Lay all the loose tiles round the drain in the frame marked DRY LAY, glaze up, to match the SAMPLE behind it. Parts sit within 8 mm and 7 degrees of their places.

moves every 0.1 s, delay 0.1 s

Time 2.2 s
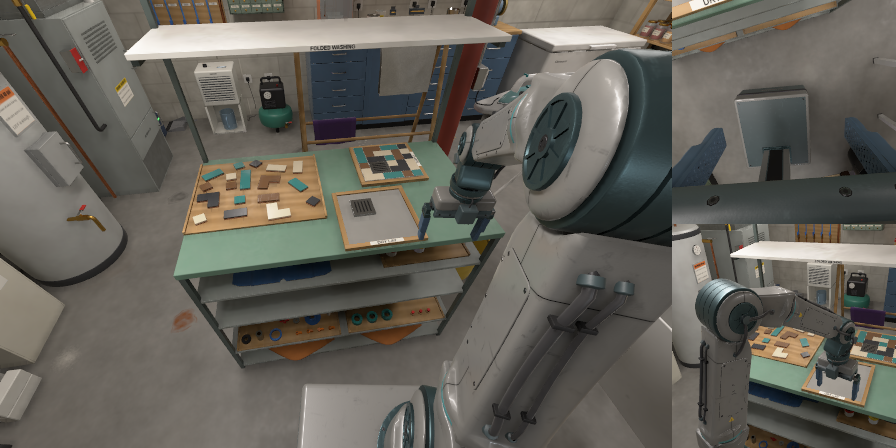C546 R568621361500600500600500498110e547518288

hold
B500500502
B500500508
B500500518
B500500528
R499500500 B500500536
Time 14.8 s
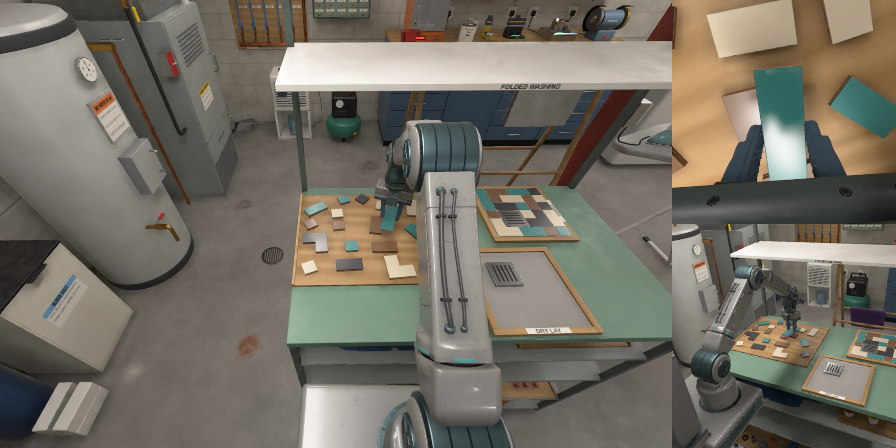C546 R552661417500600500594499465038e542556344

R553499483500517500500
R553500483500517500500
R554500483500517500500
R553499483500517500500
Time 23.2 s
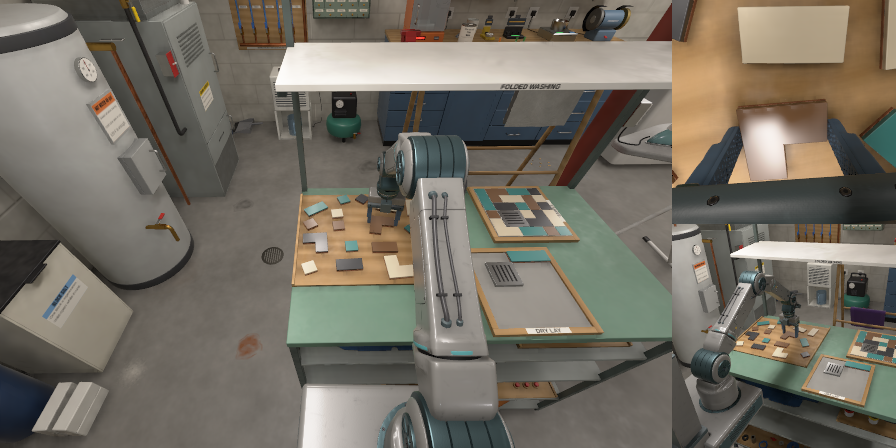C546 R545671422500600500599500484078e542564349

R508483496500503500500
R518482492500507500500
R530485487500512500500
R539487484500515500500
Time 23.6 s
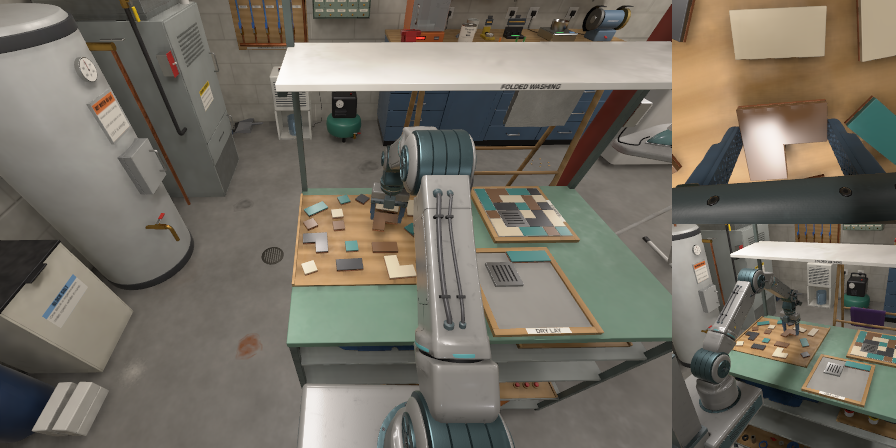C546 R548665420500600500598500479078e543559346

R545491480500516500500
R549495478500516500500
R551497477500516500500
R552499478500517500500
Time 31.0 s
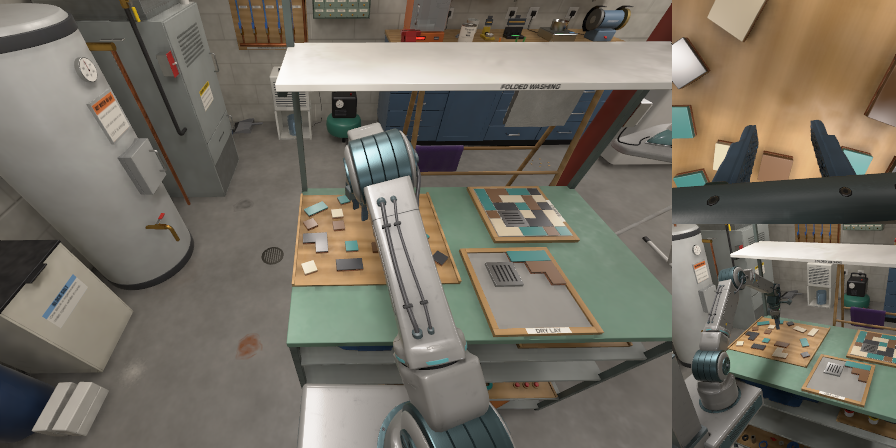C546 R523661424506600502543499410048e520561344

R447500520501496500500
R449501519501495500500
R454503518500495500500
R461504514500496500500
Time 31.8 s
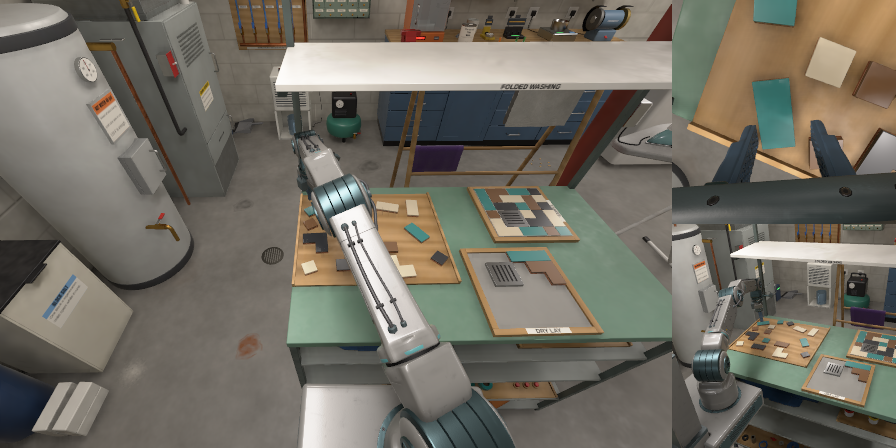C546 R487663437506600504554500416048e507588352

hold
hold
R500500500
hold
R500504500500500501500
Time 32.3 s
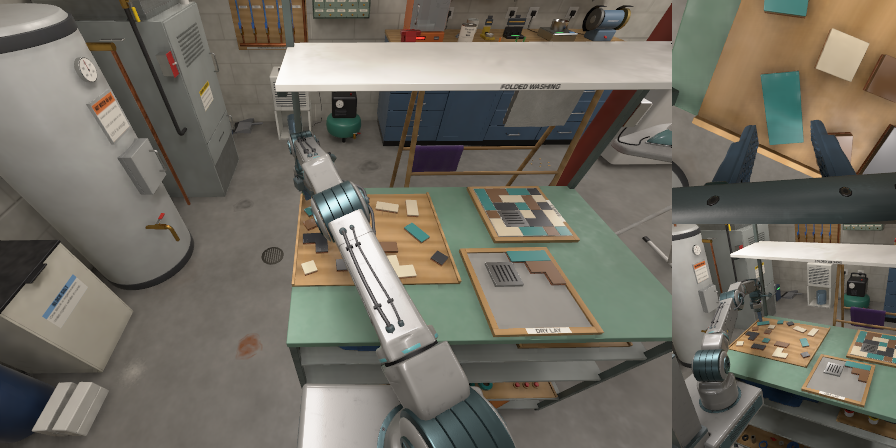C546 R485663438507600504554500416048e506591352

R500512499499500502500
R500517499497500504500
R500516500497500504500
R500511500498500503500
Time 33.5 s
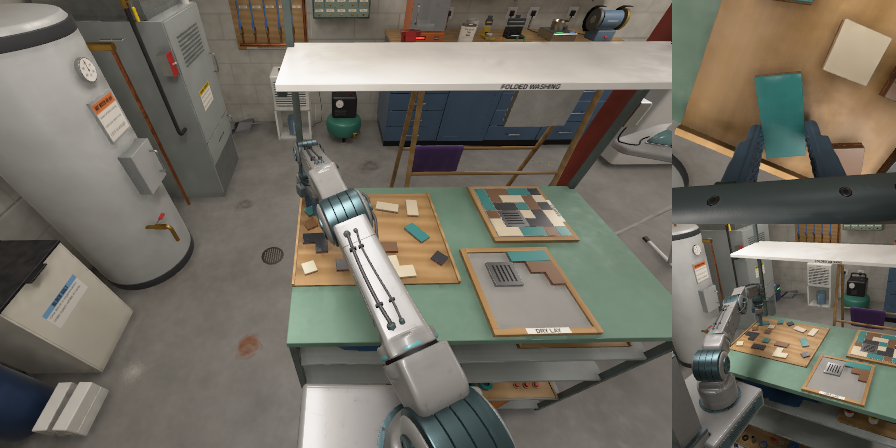C546 R485671438501600500554500416038e508597354

R500499500500500500490
R500494500
R502487499500499500500
R509483496500498500500
R517482491500497500500
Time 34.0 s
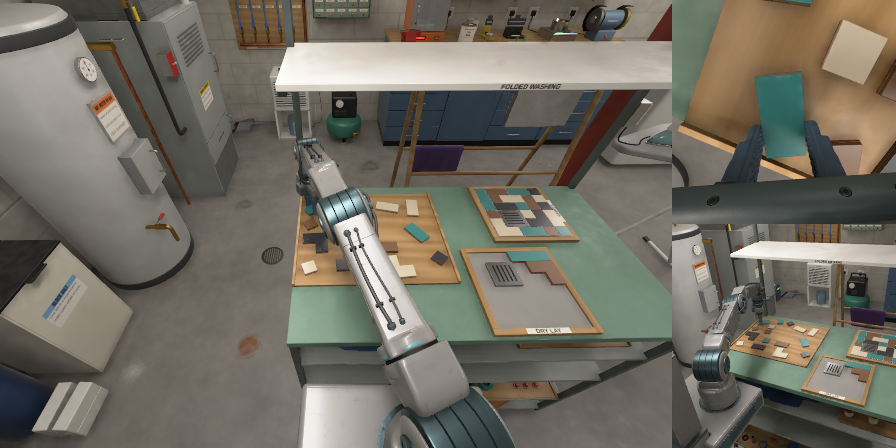C546 R485669438501600500555500416038e509595354

R528484485500495500500
R537487481500493500500
R545492478500492500500
R549495475500492500500
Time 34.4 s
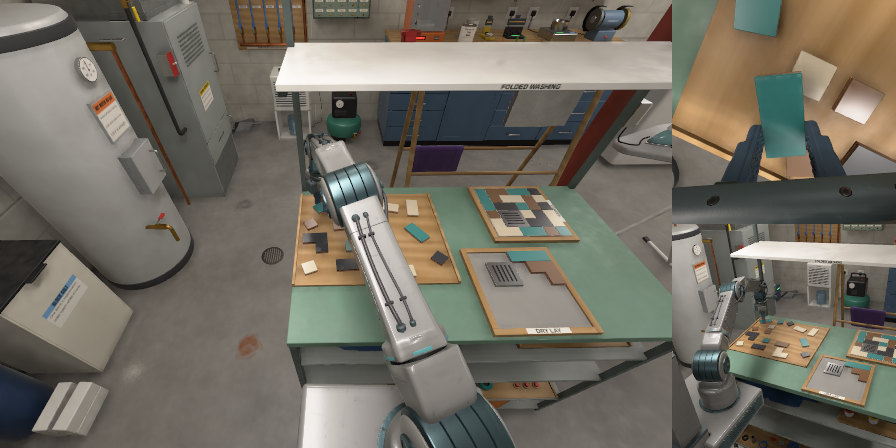C546 R496663432501600501561500420038e512577350

R550497474499492500500
R551498474499492500500
R551500474500492500500
R551500474500492499500
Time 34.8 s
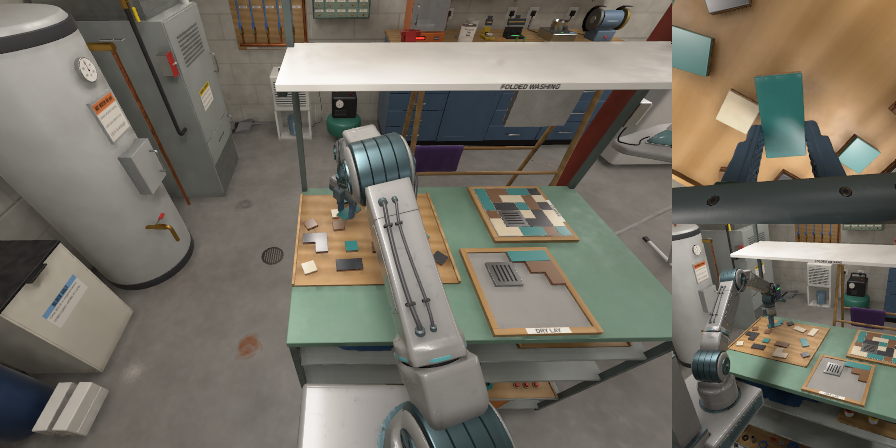C546 R517661422500600500570500428038e522560344

R550499474500493499500
R550499475499493500500
R551499475499492500500
R551500475500492500500
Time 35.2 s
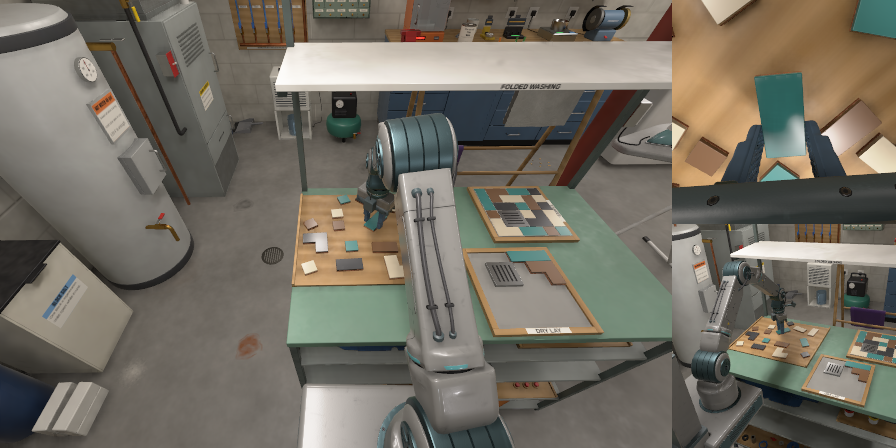C546 R538661410500600500577500436038e533551339

R550500474500492500500
R550499474500492500500
R551499475500493499500
R551500475499493499500
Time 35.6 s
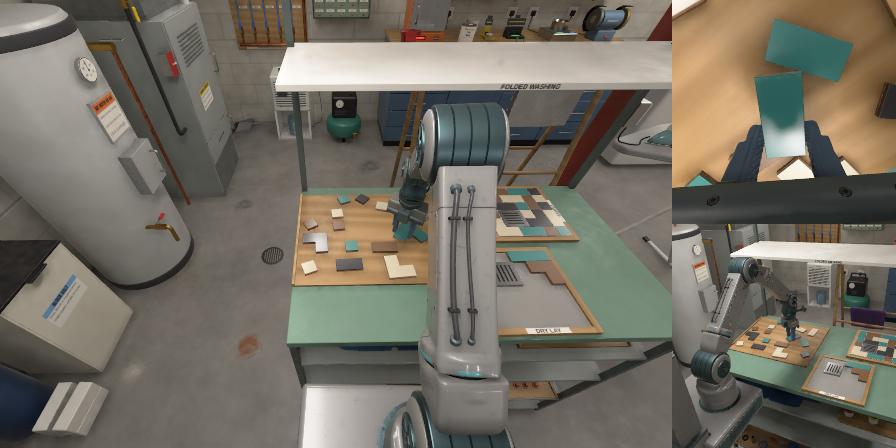C546 R559661400500600501584500446038e545545335

R550500475499492500500
R551500475500492500500
R551499474500492500500
R551499474500493500500
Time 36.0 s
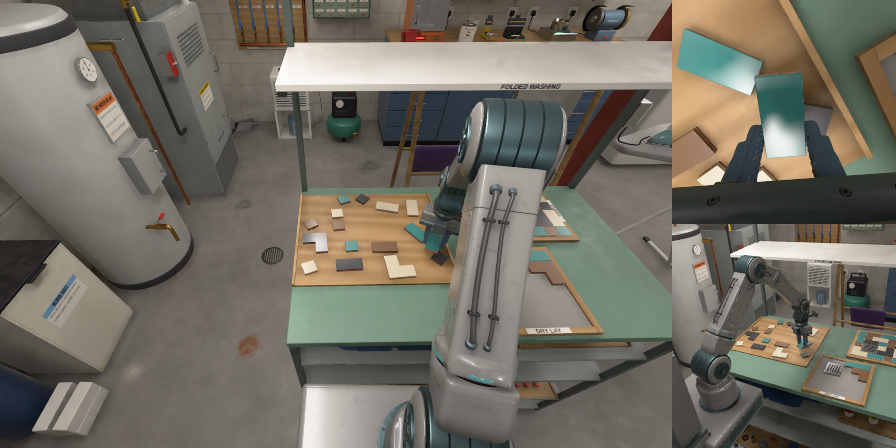C546 R580662389500600500590500456038e557542330

R550500475500493500500
R550500475500492499500
R550499474500492499500
R551499474500492500500
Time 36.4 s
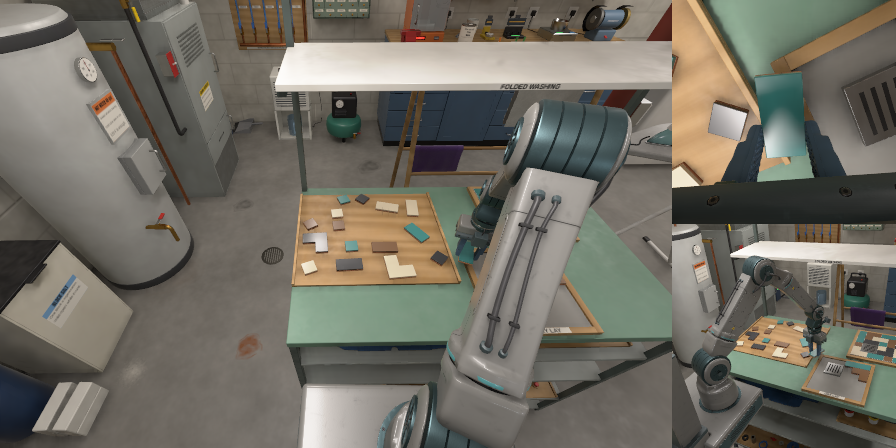C546 R601661378500600500594500467038e569541324

R551500475500492500500
R551500475500492500500
R550500474500493499500
R551500474500493499500
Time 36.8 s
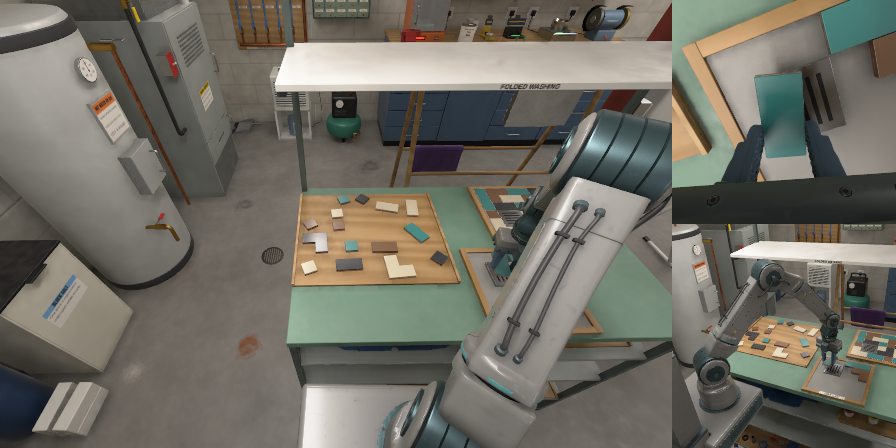C546 R622661367500600500598500478038e581542318

R551500475500492500500
R550500475500492500500
R546501477500492499500
R541503479500493499500
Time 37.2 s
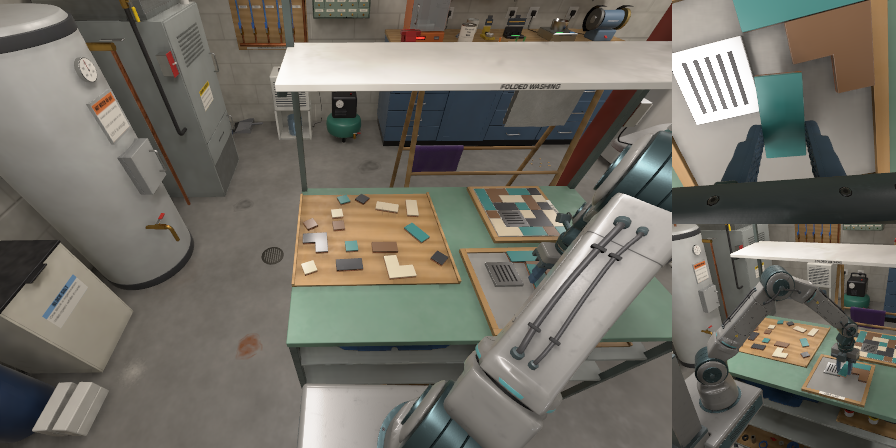C546 R644661356500600500599500489038e593545312

R533503483500493500500
R525504487500494500500
R517503492500496499500
R510504495500498499500
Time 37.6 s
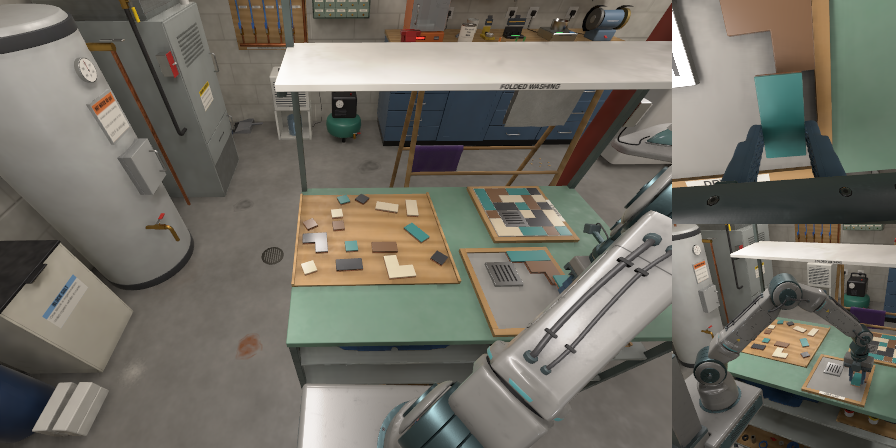C546 R658663348500600500600500499038e602550308

R505502498500499500500
hold
hold
hold
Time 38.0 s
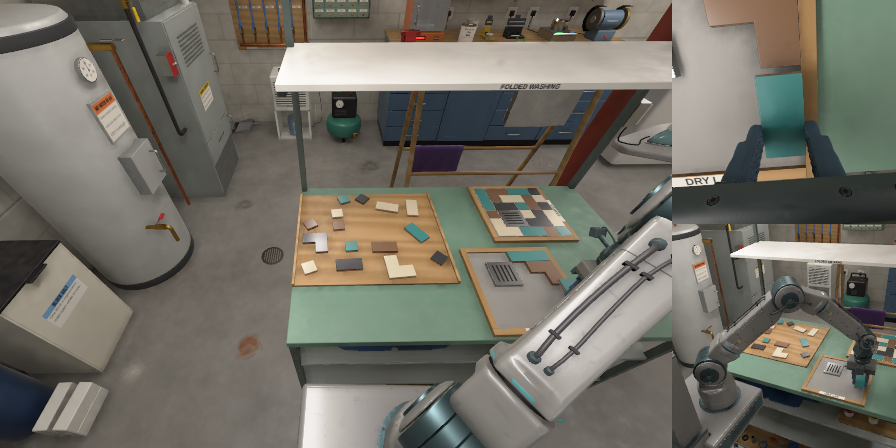C546 R661664347500600500600500502038e604551308

R499505500
R499511500
R499512500
R500509500
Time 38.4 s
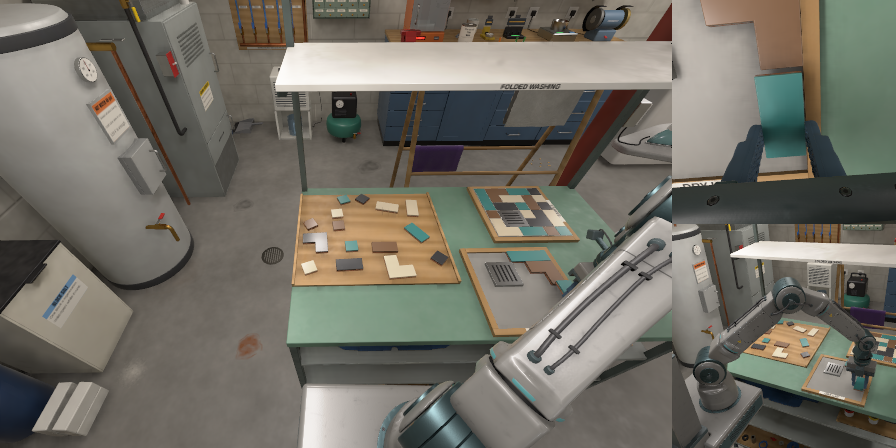C546 R661667347500600500600500501038e604552308

R500508500
R500508500
R501506500
R501503501
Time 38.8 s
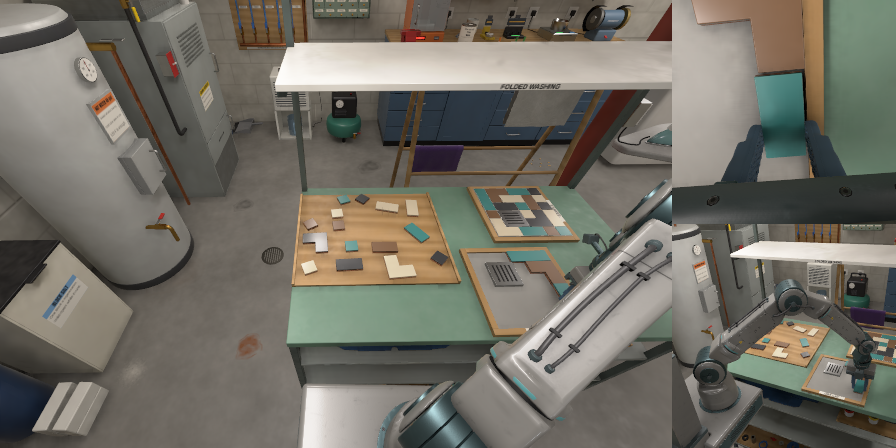C546 R661670347500600500600500501038e605554309

R501501501
hold
hold
R500500500500500500510
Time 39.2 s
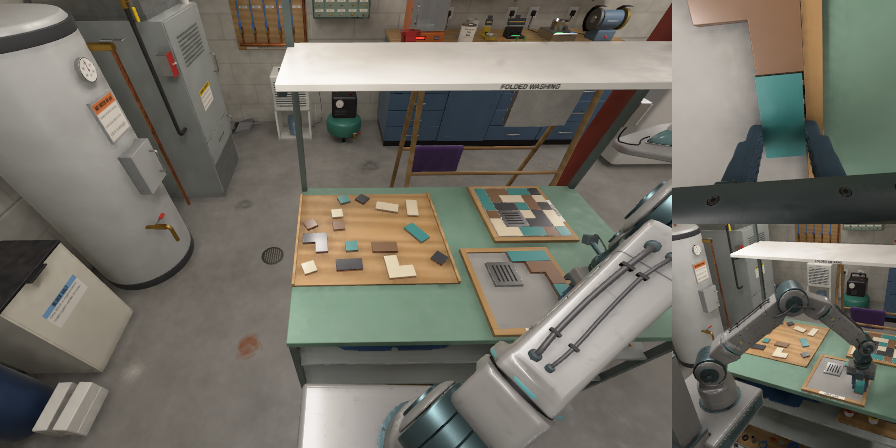C546 R661671347500600500600500501038e606555309

R500500500500500500505
R500499500
R500494500
R499488501500499500505
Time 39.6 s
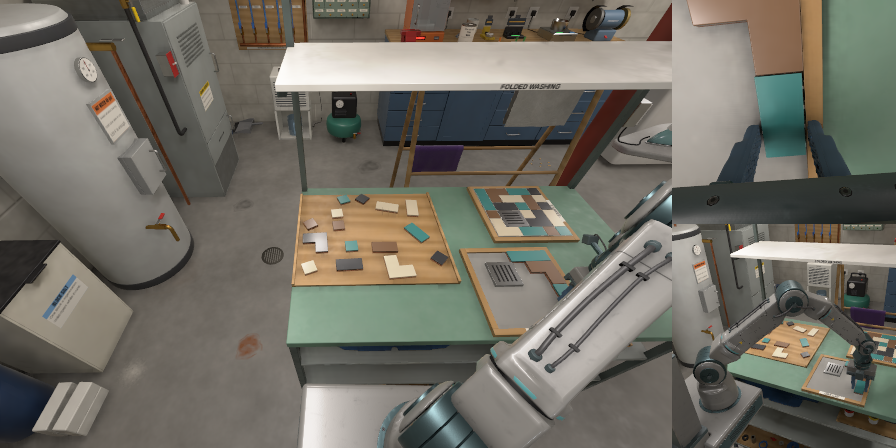C546 R661671347500600500600500501043e606555309

R493484505500498500500
R485483511500497500500
R475484519501495500500
R468487526501494500500
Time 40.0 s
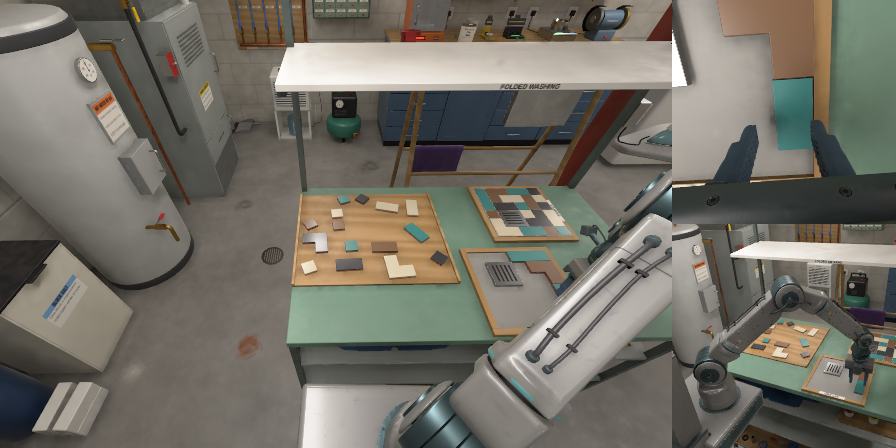C546 R657664350500600500600500505048e603552309

R462491530501493500500
R458495533502493500500
R457498534502493501500
R457499534502493501500
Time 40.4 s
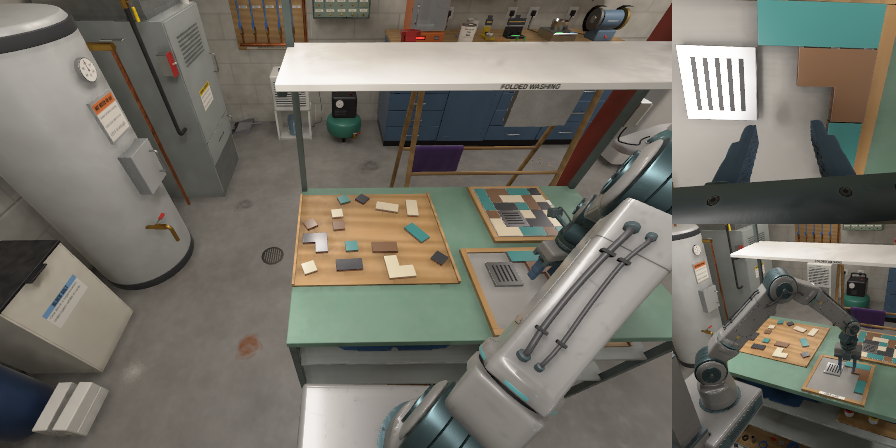C546 R641661363500600503599499515048e595547313

R457500535501492501500
R456500534501492500500
R457500534502493500500
R457500534502493501500
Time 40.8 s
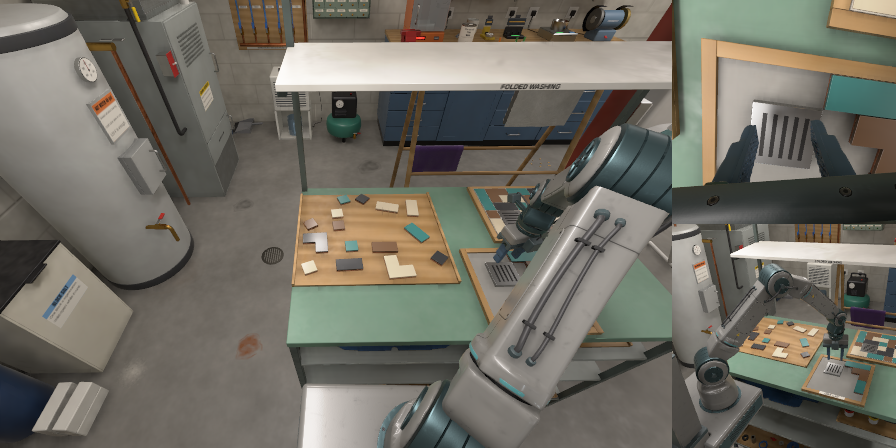C546 R623661378499600504597500526048e587546319

R457500534501493501500
R457500534501493500500
R457499534502493500500
R456500533502493501500
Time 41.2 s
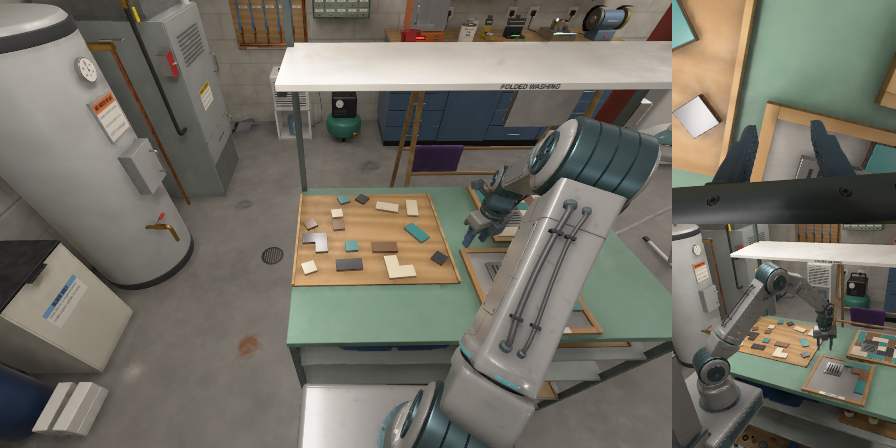C546 R605661393498600506593499535048e580547325

R457500533502493501500
R457500534502493501500
R457500534502493501500
R456500534501492501500
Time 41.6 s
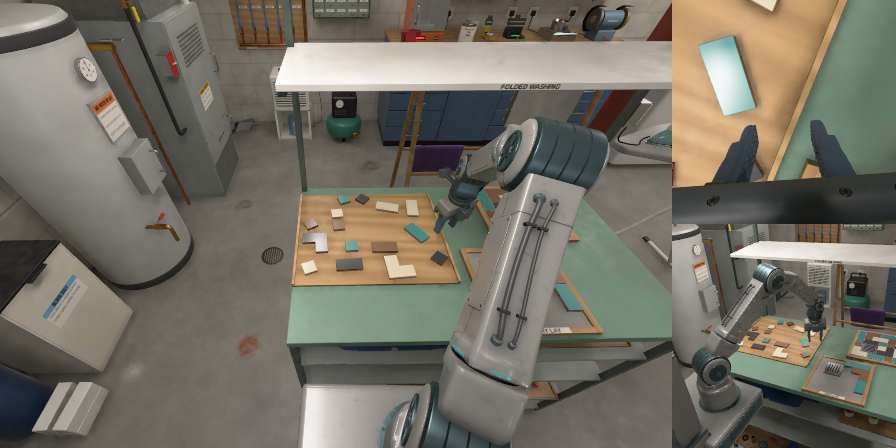C546 R587661407496600508589500545048e573550332

R457500534501492501500
R457500533501493501500
R457500533502493501500
R456500534502493501500
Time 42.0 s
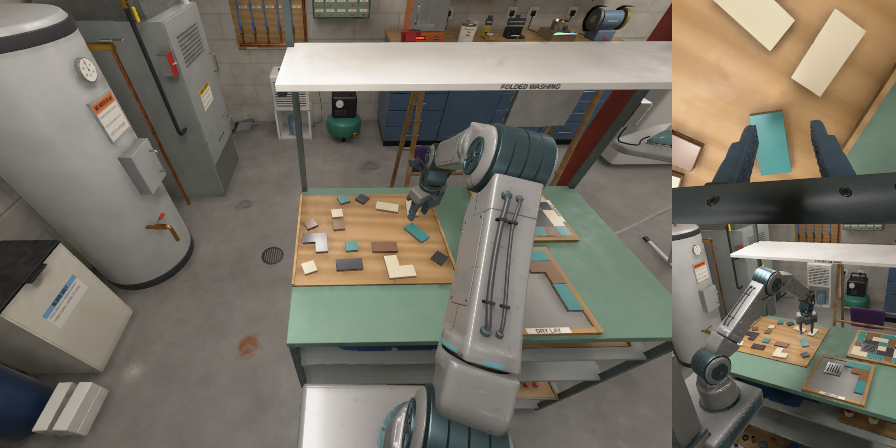C546 R569661421494599509584500554048e565556340

R456500534502493501500
R457500534502493501500
R458500534501493501500
R458500533501493501500
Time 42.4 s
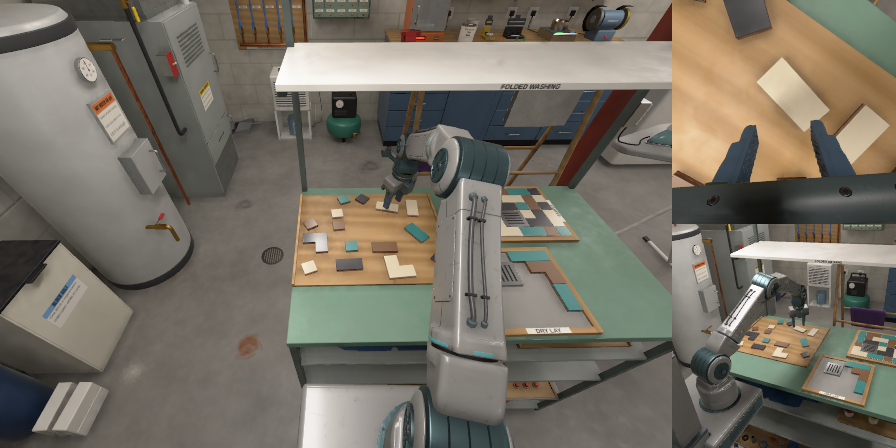C546 R551661436492599510578500563048e557565348

R460502531502493501500
R464503527502493501500
R472504522501493501500
R479504517501494501500
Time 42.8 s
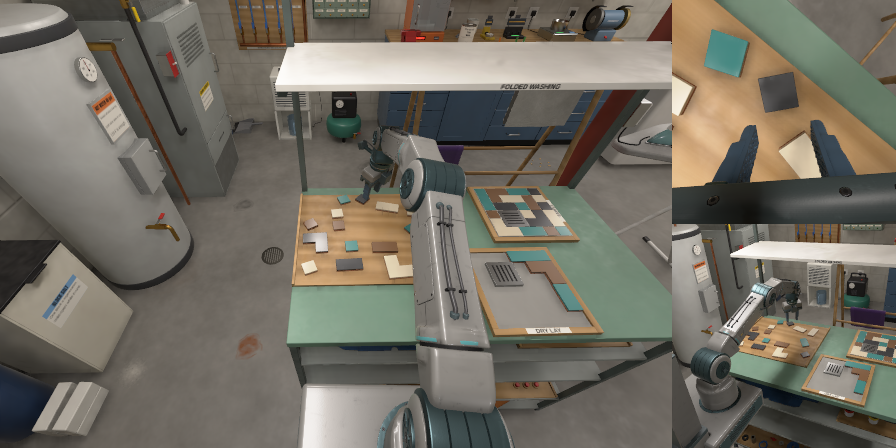C546 R535662448489599511571500571048e548580356

R486504511501496501500
R491504507
R496503503501499500500
hold
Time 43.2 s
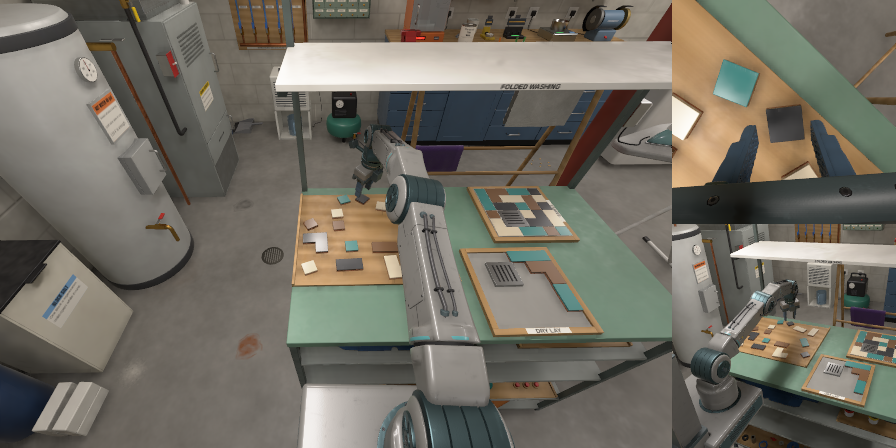C546 R529663453488599511567500574048e543591360

R501499500
hold
hold
R500508500500499500500
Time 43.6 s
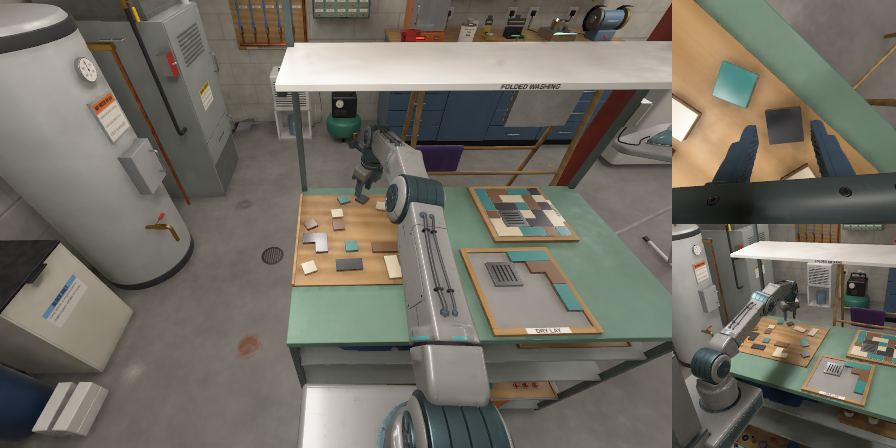C546 R529663453488599511567499574048e543591359

R500515500500498500500
R500517501500497500500
R500513501
R500509499500499500500
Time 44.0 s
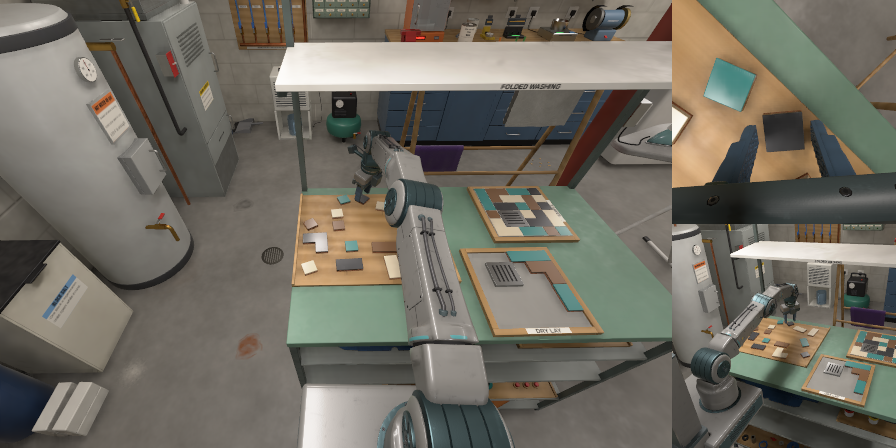C546 R529669453488599511564499576048e543595360

R500506499
R500502500
hold
hold
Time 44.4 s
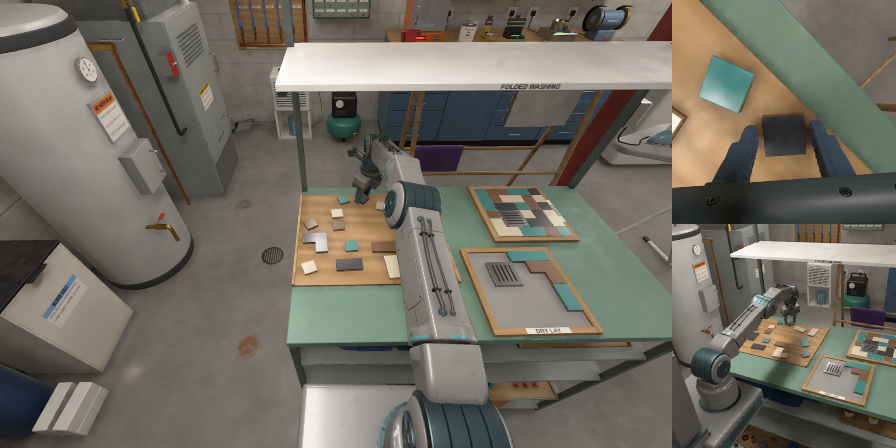C546 R529671453488599511564499577048e543596360

R500500500500500500460
R500500500500500500460
R500500500500500500460
hold
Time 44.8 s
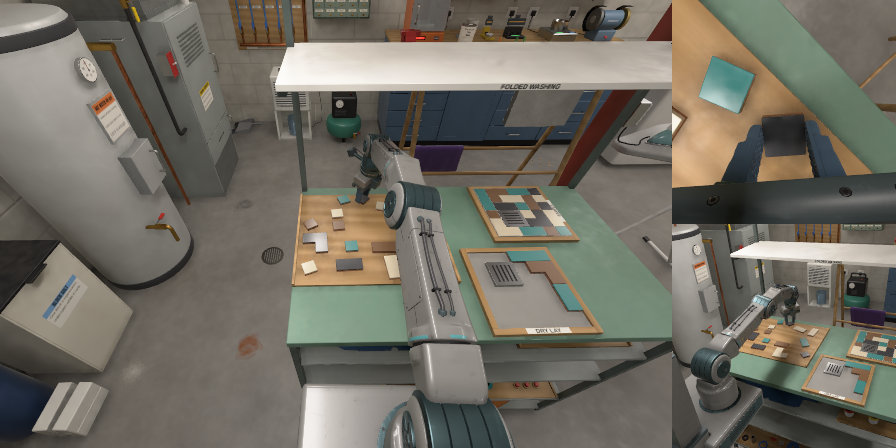C546 R529671453488599511564499577038e543597361

R500499500
R500493500
R501487499
R507483494500501500500
R515483487500503500500
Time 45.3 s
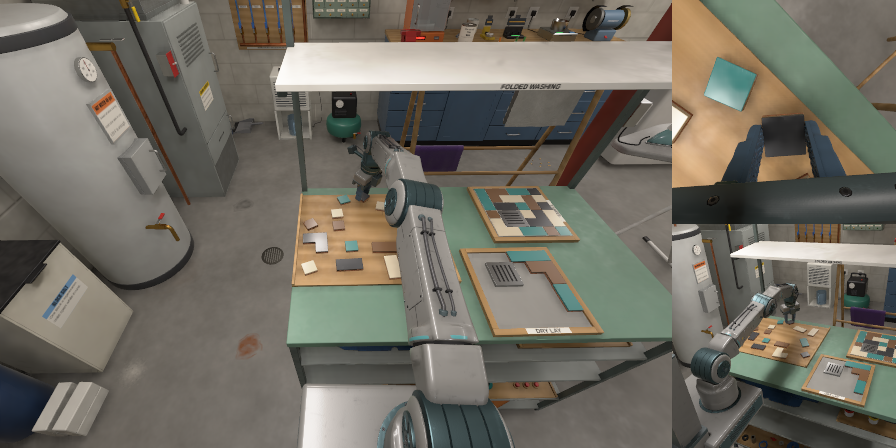C546 R529668453488599511564499577038e543595360

R525484479500505500500
R531488472500507500500
R537492467500507501500
R541495464499507500500
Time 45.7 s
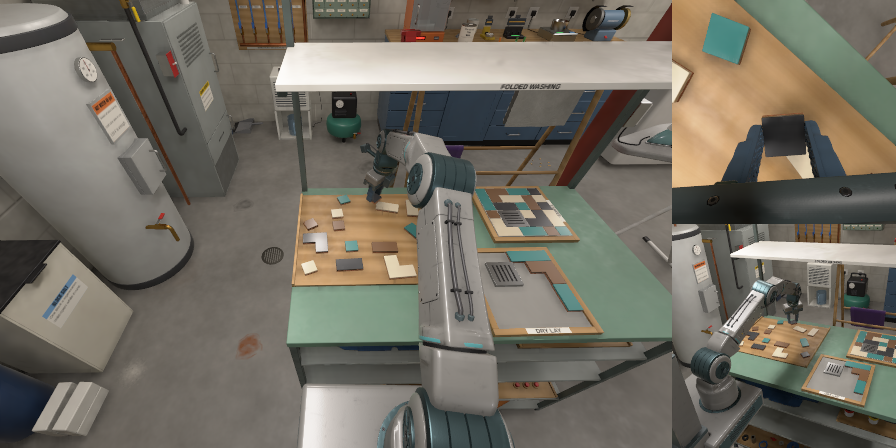C546 R540662443489599513570499571038e550576355

R544497462499508500500
R543499462499508500500
R543499462500508500500
R543500463500507500500
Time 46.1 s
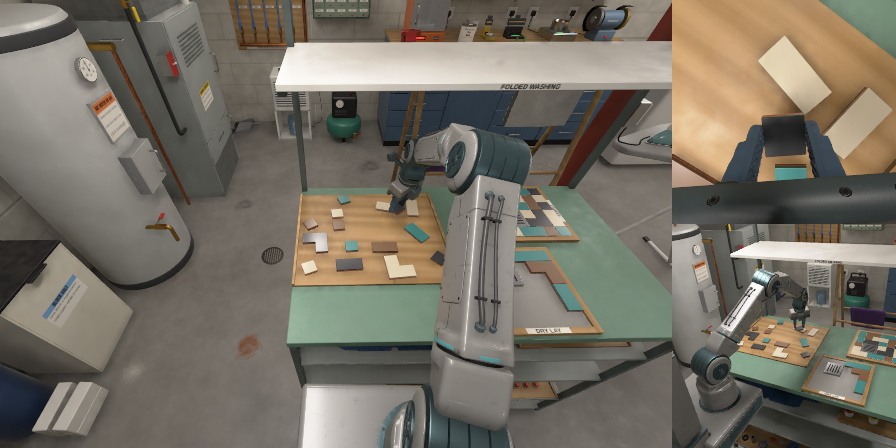C546 R558661427490599513578500563038e561560345

R544500463499507500500
R544500462499507500500
R543499462500508500500
R542499462500508500500
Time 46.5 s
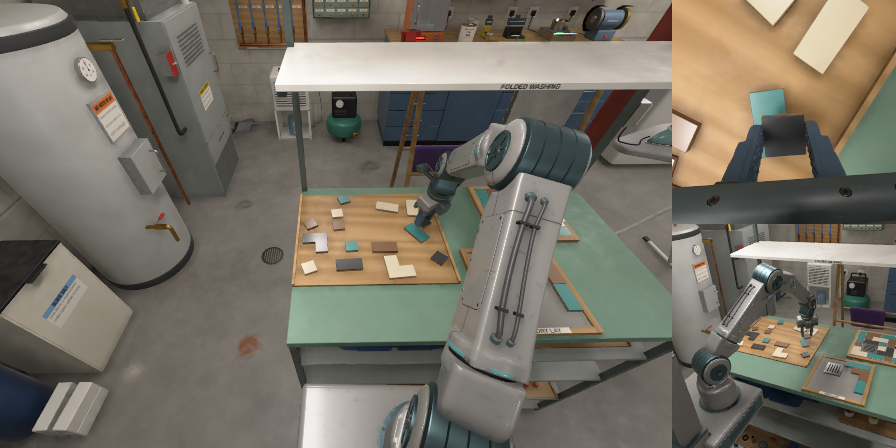C546 R576661411491599515584500554038e570551335

R543500463499507500500
R543500463499507500500
R543500463500508500500
R543499463500508500500
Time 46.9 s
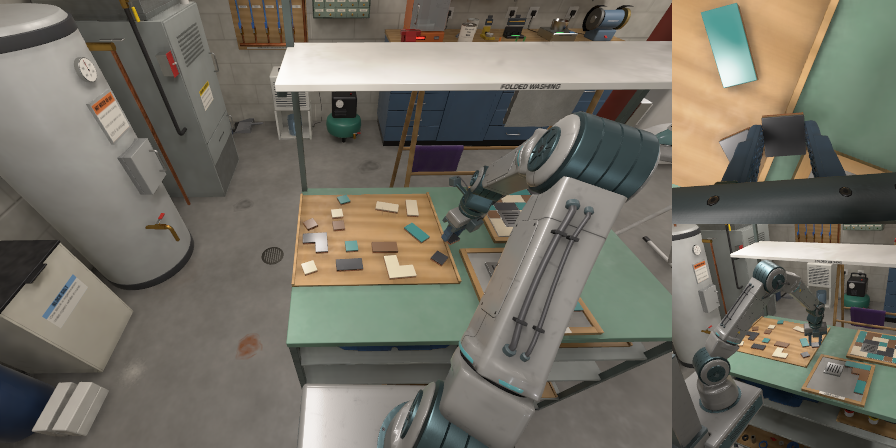C546 R594661395493599515590500544038e578545325

R544500463500507500500
R544500462499507500500
R543500462499508500500
R543500462500508500500
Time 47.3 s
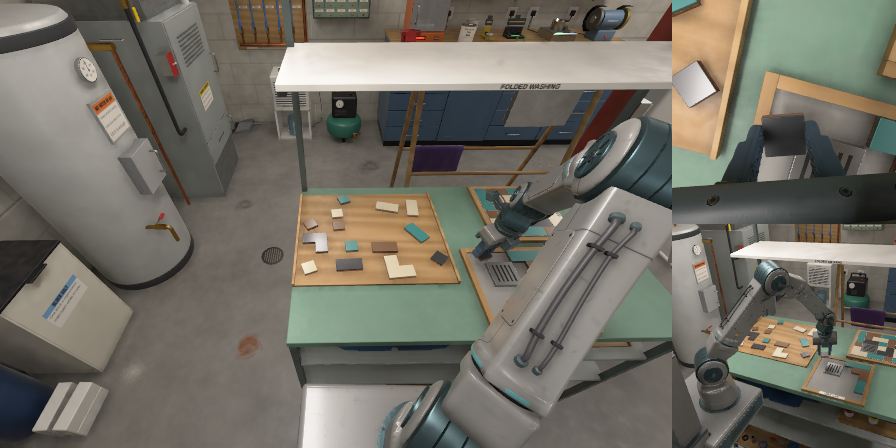C546 R612661379494599516594500534038e586542315

R543500463500507500500
R544500462500507500500
R543500463500508499500
R543500462500508499500
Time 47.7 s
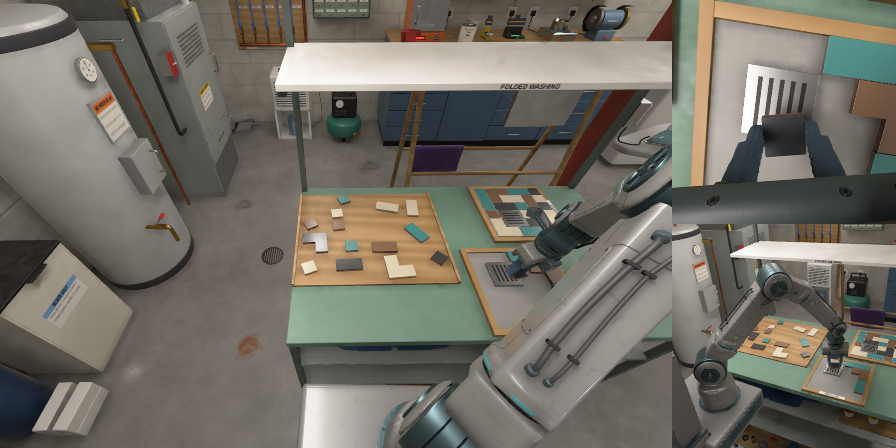C546 R631661363496599516597500524038e593541306

R543499462500508500500
R543500463500507500500
R540501466500507500500
R535503470500508500500
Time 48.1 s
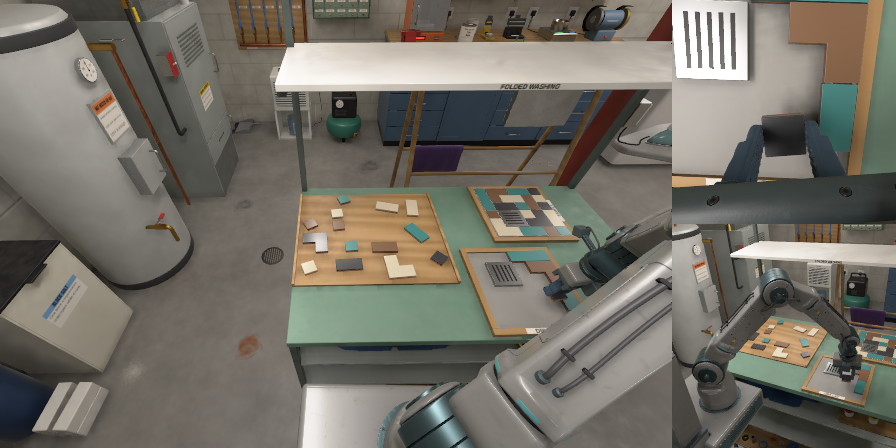C546 R648661348498599517599500513038e600542297

R528504475500507500500
R522504481499506500500
R515504488500504499500
R508504493500502499500
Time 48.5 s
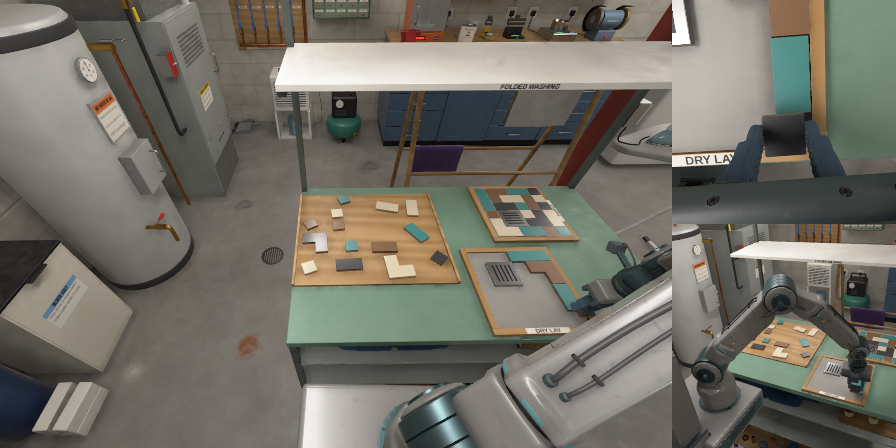C546 R659663338499599517600500503038e605545293

R504502496500501500500
hold
hold
hold
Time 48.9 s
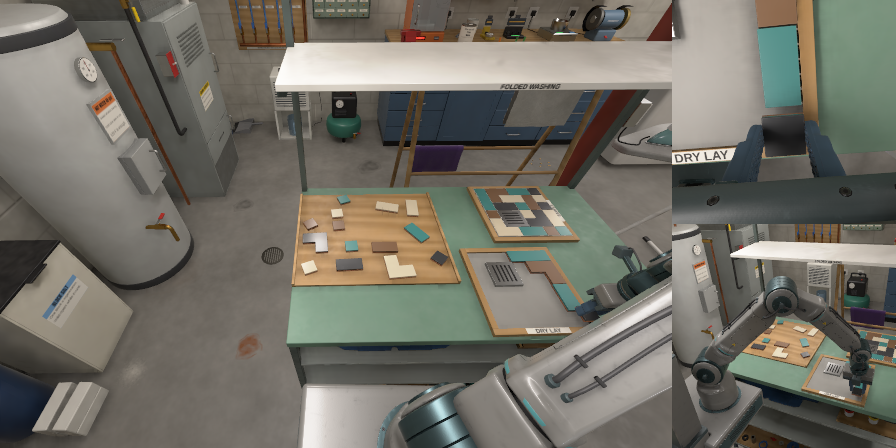C546 R661664336500599517600500502038e607546292

hold
R500506501
R500511501
R500512500
R499509500
R499508500
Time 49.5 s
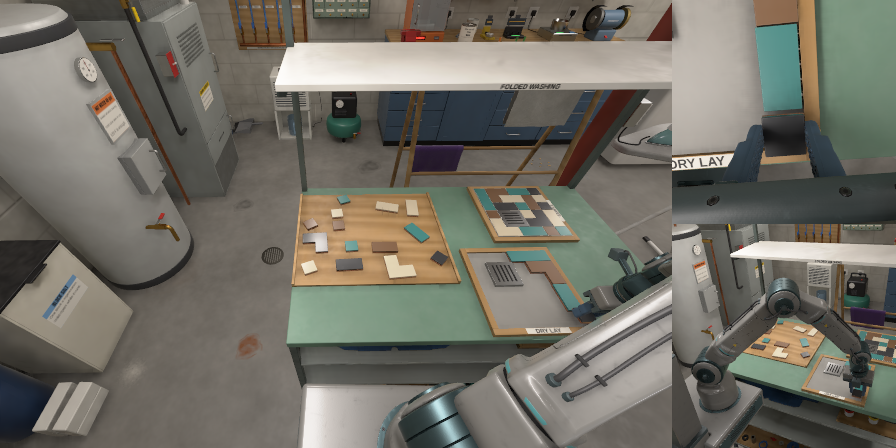C546 R661666337500599517600500502038e608548292

R500508500
R501507500
hold
R501501500
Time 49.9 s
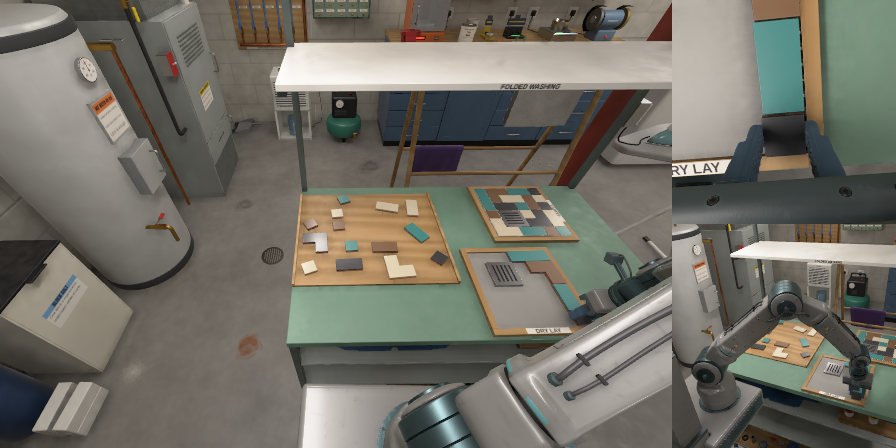C546 R661670337500599517600500502038e610550293

hold
hold
hold
R500500500500500500510
R500500500500500500506
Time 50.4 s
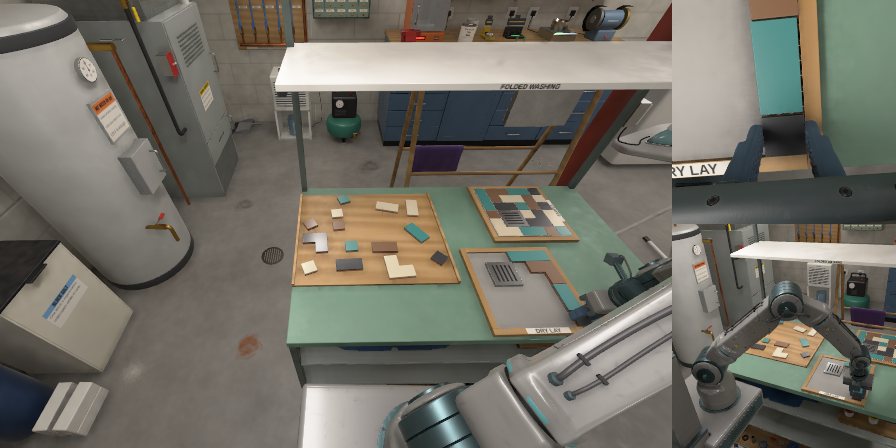C546 R661671337500599517600500502038e610550293

hold
hold
R499497500
R499491500
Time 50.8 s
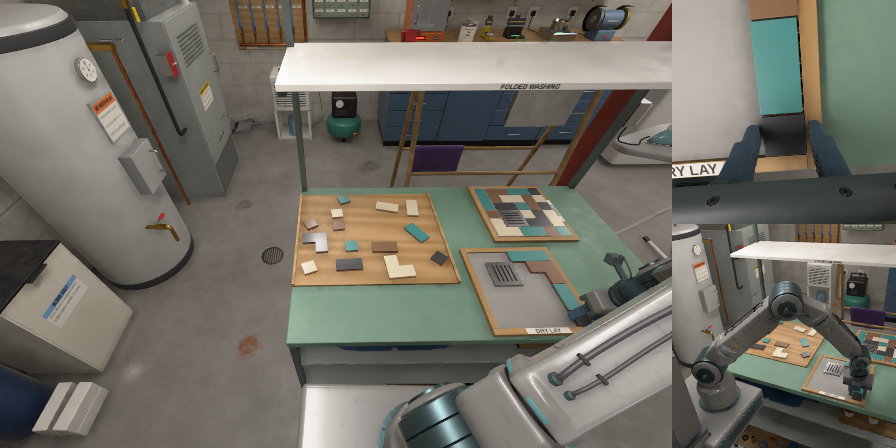C546 R661671337500599517600500502044e610550293

R496486504500500500504
R491484510
R484484519499501500500
R477487527498501500500
